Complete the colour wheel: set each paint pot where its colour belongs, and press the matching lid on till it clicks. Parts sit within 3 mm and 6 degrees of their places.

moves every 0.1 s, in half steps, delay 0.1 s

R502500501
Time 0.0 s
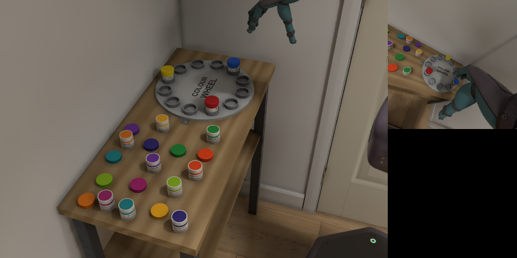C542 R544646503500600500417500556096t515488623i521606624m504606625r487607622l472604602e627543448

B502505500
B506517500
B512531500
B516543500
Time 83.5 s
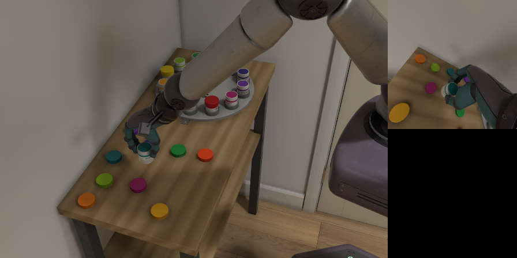C542 R463687442500600500415500552029t515524624i524568625m506569625r491540559l479540553e539568404

R550498621500518500500
R548498621502518501500r500502499l499501499
R550498621502518501500
R548498621500518500500
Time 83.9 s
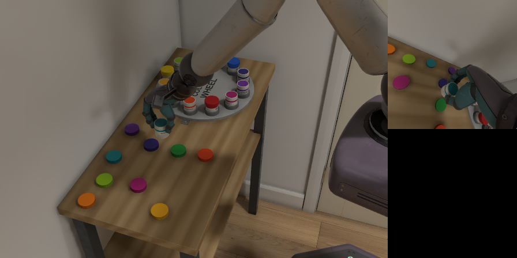C542 R471687464500600500421500562029t515524624i524568625m506569625r490541557l479541551e540566418

R550498623500518500500
R550498623500516500500
R550498621500516500500
R548496621500518500500
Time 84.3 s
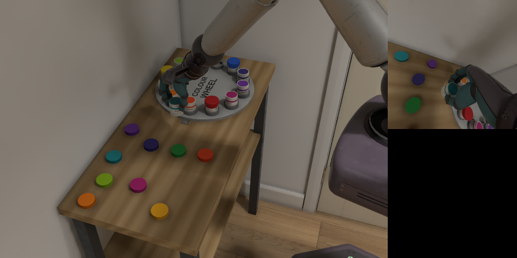C542 R481687489500600500430500571029t515524624i524568625m506569625r490542556l478542551e541566433

R548498621500518500500
R548498621502518501500
R550498621502518501500
R550498621500518500500
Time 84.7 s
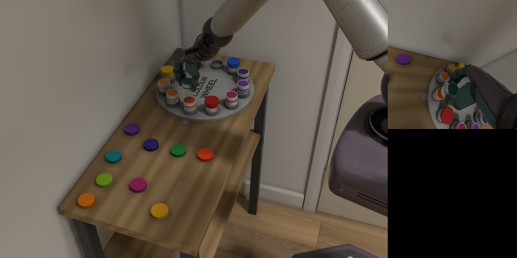C542 R488687508500600500437500577029t515524624i524568625m506569625r490542556l478542551e545567448

R550498621499518502500
R550498621499518502500
R548498621502516501500
R548500621502516501500
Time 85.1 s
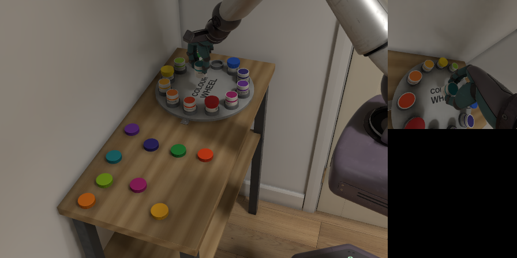C542 R498687533500600500447500585029t515524624i524568625m506569625r490542556l478542551e549571461

R549504619500518500500
R549514617500518500500
R545526609500518500500
R533542579502514501500
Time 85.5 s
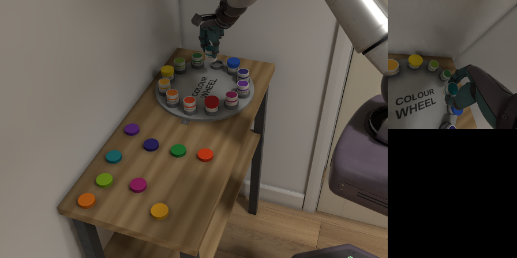C542 R505688552500600500455500589029t515524624i524568625m506569625r490542556l478542551e553578473

R521552547502512501500
R508542517
R503524505
Rt502514497r500501500l501500500
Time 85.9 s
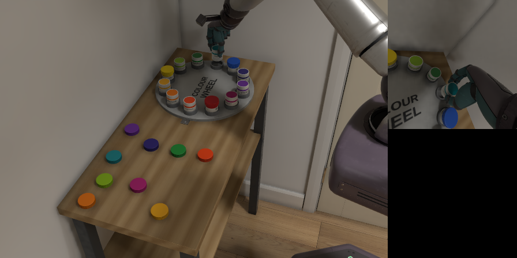C542 R511697566500600500464500593029t515524624i524568625m506569625r490542556l478542551e551587480

hold
hold
hold
hold
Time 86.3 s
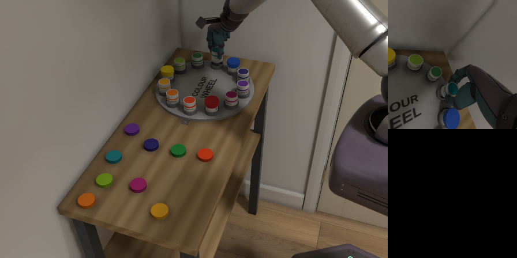C542 R511698566500600500464500593029t515525624i524568625m506569625r490543556l478542551e551588480

R501498496
hold
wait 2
R501506498
R499514496
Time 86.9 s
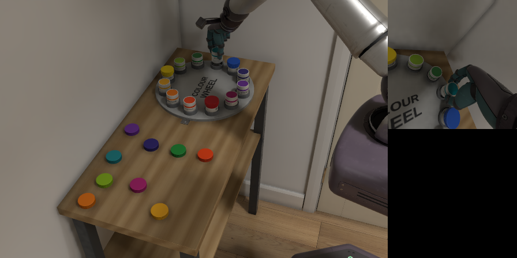C542 R511698566500600500464500593029t515525624i524568625m506569625r490543556l478542551e551588480

R499520496
R501520498
R502518499
R502516499
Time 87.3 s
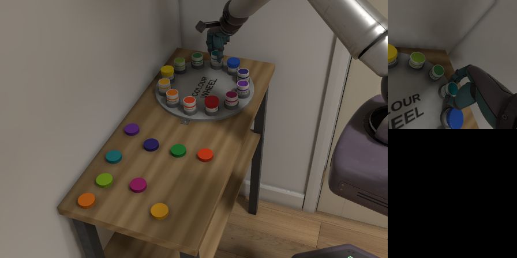C542 R510701566500600500464500593029t515525624i524569625m506569625r490543556l478542551e550590481

R501510498
hold
hold
hold
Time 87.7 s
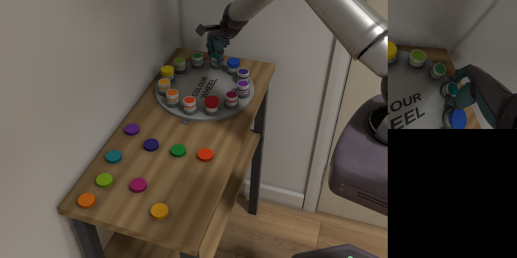C542 R511703566500600500464500593029t515525624i524569625m506569625r490543556l478542551e550591481

Rt501507498i500496499m500497499
Rt500499500i500499500m500499500
Rt500498500i500502500m500502500
Rt500496500i500504500m500504500
Rt500492500i500509500m500509500r500499502l500499501
R502498499m500508500r500500504l501497503
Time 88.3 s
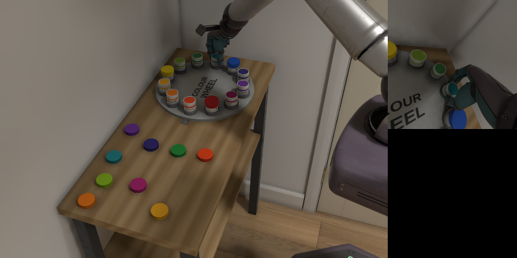C542 R510703566500600500464500593034t515522624i524571625m506572625r490543556l478542551e550591481

Rm500504500r500499504l500499504
Rr500497504l500499503
Rr500497504l500501504
R501496498r500499504l501499504
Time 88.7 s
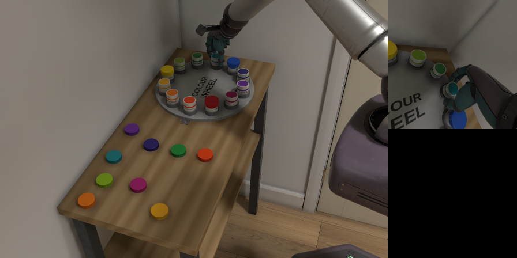C542 R511703566500600500464500593048t515515624i524578625m507579625r490542561l478540555e550591481

R501488498r500501503l501499504
R501476498r500500502
R502462494t500498500i500503500m500502500r500500502
R499448487
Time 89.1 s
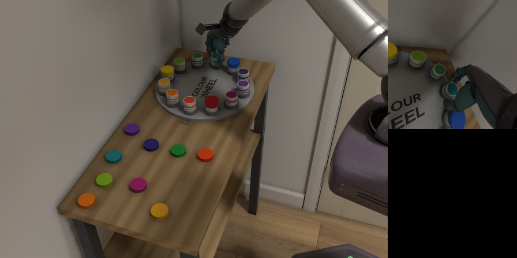C542 R510702566500600500464500593048t515515624i524578625m507578625r490541565l479539559e550590481

R489446462500498500500
R478460426500496500500
R468478394500492500500
R464490379498488499500
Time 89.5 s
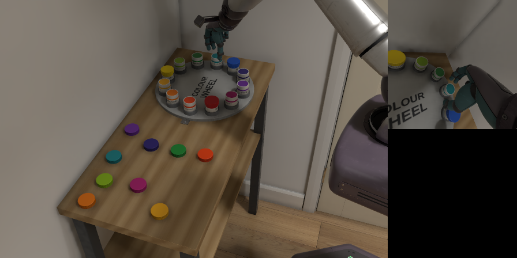C542 R509693560500600501463499593052t515513624i524581625m507580625r490540566l479539559e550583475

R465496377498484499500
R467498377500482500500
R465500377500482500500
R465498377500482500500
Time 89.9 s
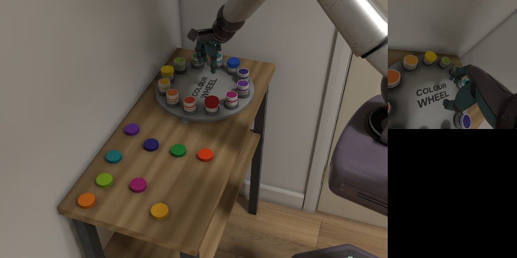C542 R502692538500600500455500589052t515513624i524581625m507580625r490540566l479539559e546575462

R464498379498484499500
R466500379498484499500
R464500379500484500500
R465500377500482500500
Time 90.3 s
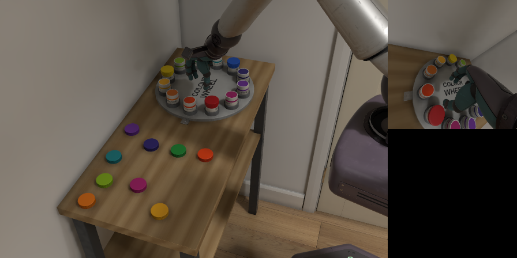C542 R496692518500600500447500585052t515513624i524581625m507580625r490540566l479539559e543570449

R464498379500482500500
R466500379498482499500
R466502379500484500500
R466506379500484500500
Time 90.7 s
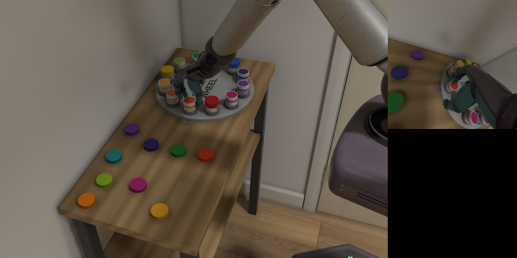C542 R489692493500600500437500577052t515513624i524581625m507580625r490540566l479539559e540568435

R469522384500484500500
R472542395498486499500
R478556422
R488556453500496500500
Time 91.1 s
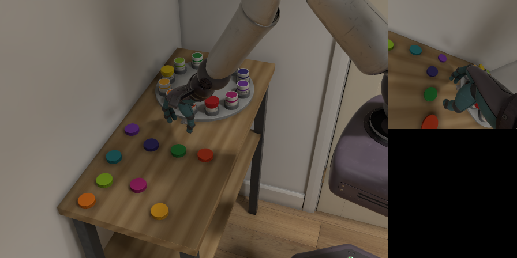C542 R483695474500600501430500571052t515513624i524581625m507580625r490540566l479539559e536570420

R495542480
R502522494
hold
hold
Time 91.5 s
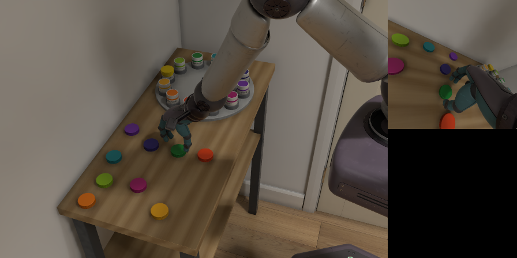C542 R481704466500600501428500570052t515513624i524581625m507580625r490540566l479539559e531576416

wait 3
R501498502
hold
hold
R504498501
hold
hold
R504516501
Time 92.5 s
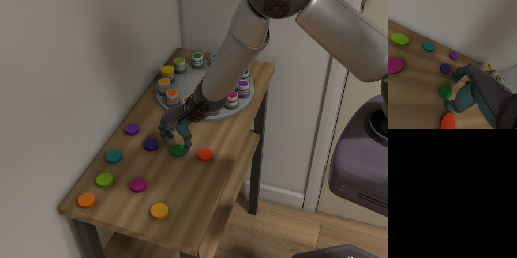C542 R481704466500600500428500569052t515513624i524581625m507580625r490540566l479539559e531576416

R504532501t500506500i500494500m500494500
R504538501t500502500i500499500m500499500
R504530501t500508500i499497500m500497500r500500499l500500499
R502518501t500504500i500495500m500496500r499500500l500500501
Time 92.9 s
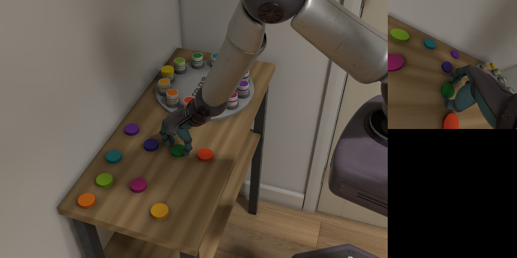C542 R481709466500600500428500569046t515516624i524578625m507577625r490540566l479539559e528579418

Ri500495500l500500501
Rt500504500i500495500m500495500
Ri500495500m500496500
Ri500495500r501500500
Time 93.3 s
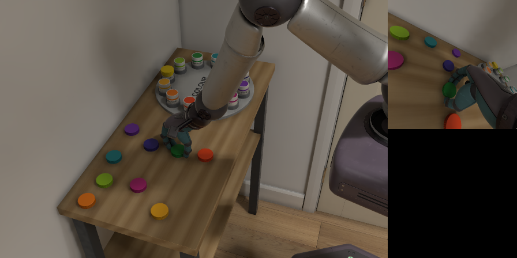C542 R481710466500600500428500570041t515518624i524575625m506573625r489540566l479539560e527580418

R504500499t500505500
R504478501i500498499l500500499
R504450507t501511498i499496499m500495499r500500497l500500497
R505420528t501517496i499493498m499492497l501500497
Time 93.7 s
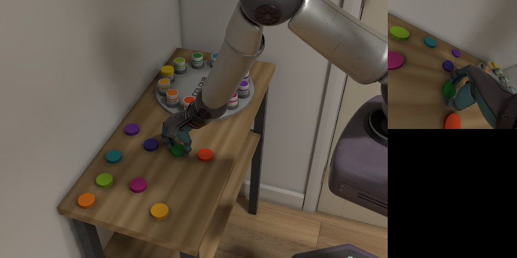C542 R481709466500600500428500570037t515519625i524572625m506571625r490540566l479539560e528579418

R509410550502500499500t501517496m499491497r500500497
R513422582505500495500t501517496i499491498m500490497r500500497l501501497
R514444601506500493500r500500497
R517470614506500493500r500500497l500500498
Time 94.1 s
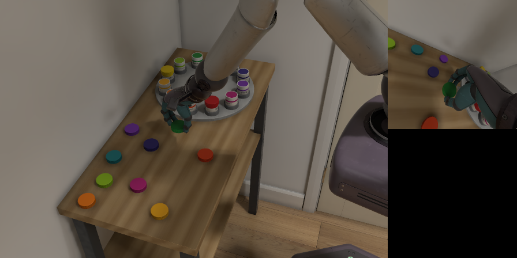C542 R482694477502600502428500569035t515521624i524571625m506570625r490540562l479540556e536570421

R517486621506500493500r500500497l500500498
R517494623508500494500
R517498623508500494500i499492499r500501497l500501498
R517498623508500494500
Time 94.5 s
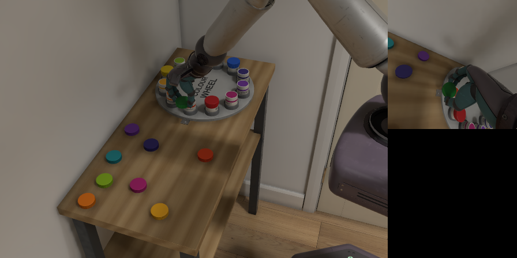C542 R484692496506600506428500569035t515521624i524571625m507570625r491540559l479540554e538569435

R517498621506500493500
R517498621508500494500r499501499l500501499
R517498621508500494500
R517500621507500496500
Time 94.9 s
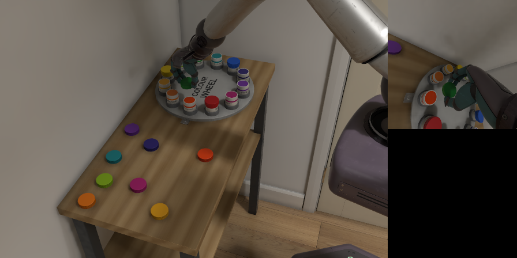C542 R488692521511599511428500569035t515521624i524571625m507570625r490541557l478541552e539573450

R517498623507500496500r500501499
R517500623508500494500
R517500623508500494500
R515502620508500494500
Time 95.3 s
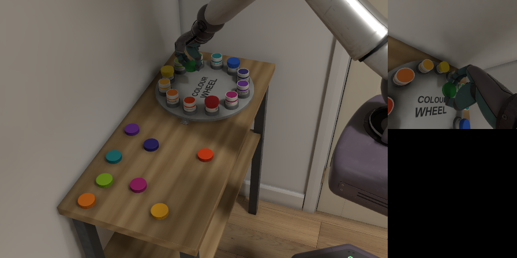C542 R490692543515598515428500569035t515521624i524571625m507570625r490542556l478542551e542580464

R516502616508500494500
R514510595
R511516567505500497500
R507516535
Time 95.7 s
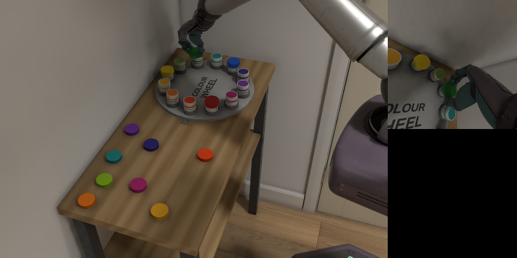C542 R493693563519597518428501569035t515521624i524571625m507570625r490542556l478542551e545589476

R503510513
R501504502
hold
R501500498t500517496r500501500l500500499
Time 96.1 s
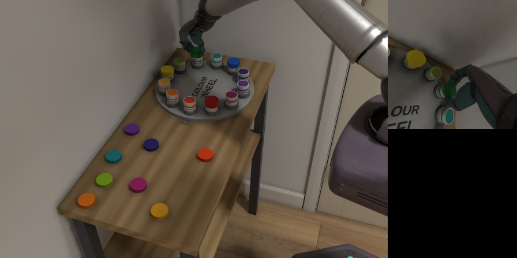C542 R493695566519596520428500569035t515521624i524571625m507570625r490542556l478542551e545593479

hold
hold
hold
hold
R501498498
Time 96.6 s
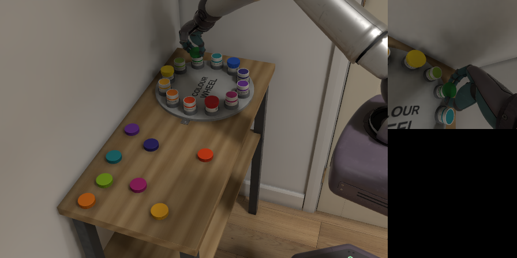C542 R493695566519596520428500569035t514521624i524571625m507570625r490543556l478542551e545594478

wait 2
R502506499
R504512501
R505510503
R507504506
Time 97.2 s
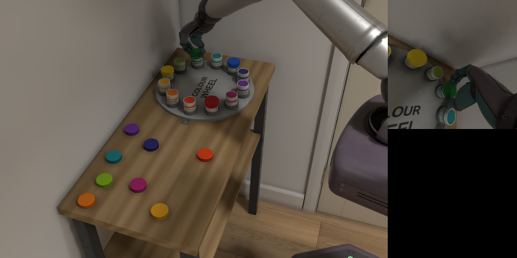C542 R493697566519596520428500569035t514521624i524571625m507570625r490543556l478542551e544594479

R509500506
R509500506499500502500
R509504506489500510500
R509506506478500521500
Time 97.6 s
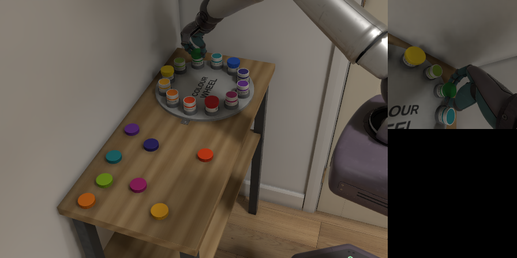C542 R494698568518596519428500569035t514521624i524571625m507570625r490543556l478542551e545595480

R509510505470500527500
R507508504471500530500
R504506501480500521500
hold
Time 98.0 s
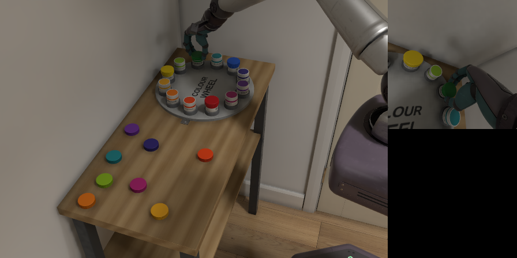C542 R495700568503600503428500569035t514521624i524571625m507570625r490543556l478542551e559597491

hold
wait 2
Rt501512498i499494499m499492498
Rt500504499i500498499m500497499
Rt500499500i500501500m500501500
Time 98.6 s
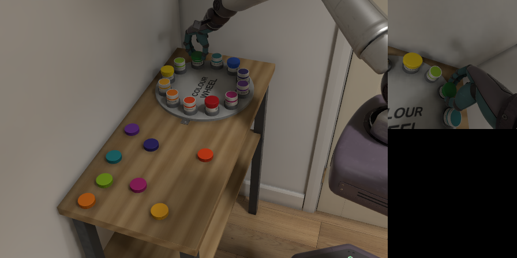C542 R495700568500600500428500569035t514521624i524571625m506571625r490543556l478542551e563599494

Rt500497500i500503500m501503500
Rt500496500i500504500m500504500
R501498498t500497500
Rt500499500i500503500m500503500r500499502l500499501
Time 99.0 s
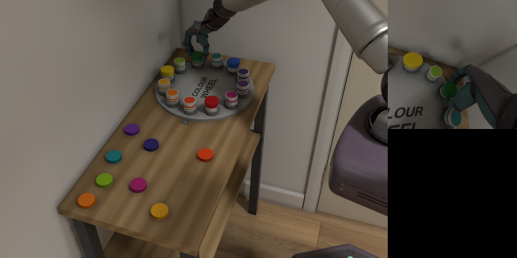C542 R495700568500600500428500569041t514518624i524574625m507573625r490543556l478542551e563599494

Rt501500500r500497503l500499503
Rr500497505l501498506
Rr500499506
R502494499r500500505l501500502
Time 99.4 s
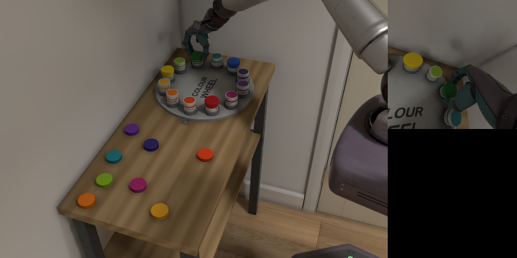C542 R495700568500600500428500569045t515516624i524577625m507576625r490540559l478540554e563599494

R502480499l500500502
R502468499r500500502
R501466498r500500502l500499503
R501476498t500506500i500494500m500494500
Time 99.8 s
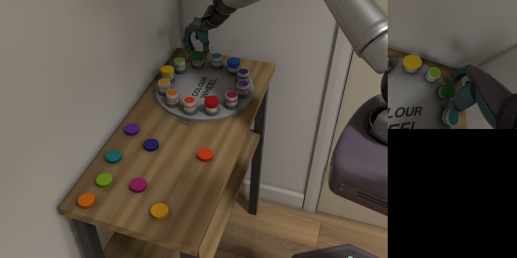C542 R495697568500600500428500569045t515516624i524577625m507576625r490540564l478539557e563597493

R501488498t500512500i500488500m500488500
R501496498t500512500i500488500m500488500
Rt500510500i500488500m500488500
R501500496t500509500i500495500m500495500
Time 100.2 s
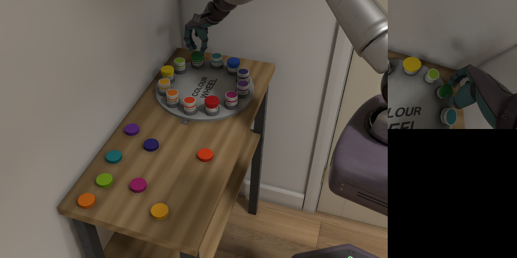C542 R495695568500600500428500569022t515527624i524565625m507565625r490540566l478539559e563595492

R501502496t500502500i500495500m500495500
Rt500502500
R501502498t500503499i499497499m499497499
Rt502518494i498491497m499491496r500500498l501501499
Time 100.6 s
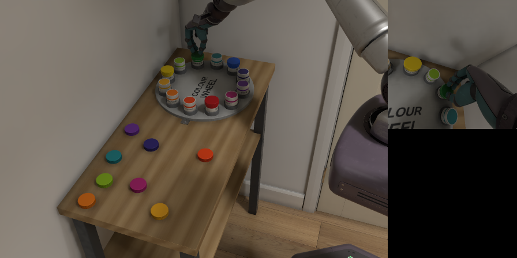C542 R495695568500600500428500569011t515532624i524559626m507559625r490540566l478539559e563595492

R502502499t500504499i499497499m500497499r499500500l501500500
R502502499t501513495i499493498m500493497r500500498l500501498
R502504499t499493503i501504501m500505502r500500501l500500501
R501506498t500502500i500499500m499500500r500500499l500500499
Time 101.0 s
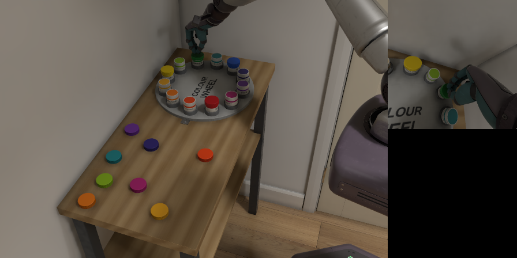C542 R495696568500600500428500569000t516542621i523554624m506553623r490540565l479539559e563596493

R501510498t499493503i501505501m500506502r500500502l500500501
R501516498i501503501r500500501l500500501
R501524498
R503532497t500495502i501503502
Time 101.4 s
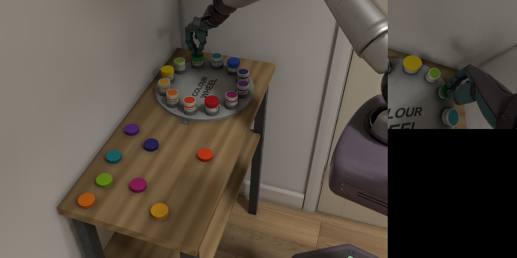C542 R494697568500600501428499569002t515539623i523556624m506557624r490540566l478539559e563597493

R503534497t500494502i500504502
Rt500494502
Rt499493502
Ri501505501
Rt500492502i501506501
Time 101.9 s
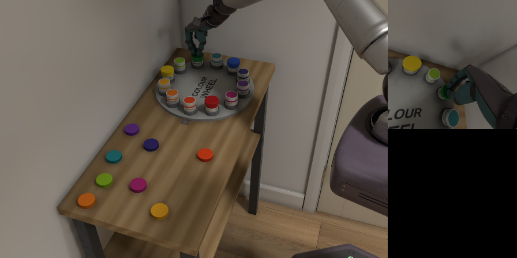C542 R494697568499600501428499569003t515538623i523556625m506559625r490540566l478539560e563598493

R505530495t500489502i501508501m500501500
R505510495i501508501
R502486492t500488503i501508502m500502501
R496472478t499487503
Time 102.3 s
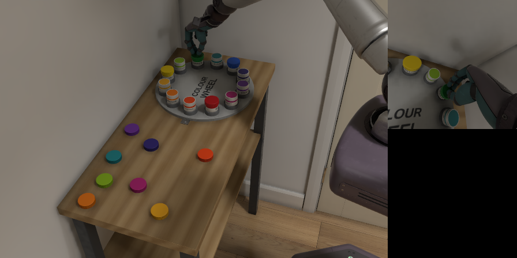C542 R494697568500600500428500569007t515537623i523560625m506559625r490540566l478539560e563598493

R482464460t499491502i501503501
R464470434500504500500t500503499i500497499
R449484412500510500500t500501499i499501499m500505500
R439494397500516500500t501489498i499513499m500517499
